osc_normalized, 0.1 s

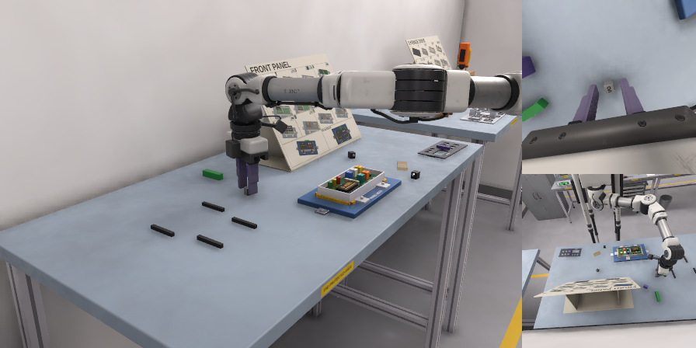R 775 342 22, -1 -2 -100, -94 35 0, 36. Base. Camera 132 1143 416, 57 -75 -34, -80 -60 0

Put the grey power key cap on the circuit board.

[0.000, 0.000, 0.000, 0.000, 0.000, 0.000, 1.00, 0.000, 0.000, 0.000]
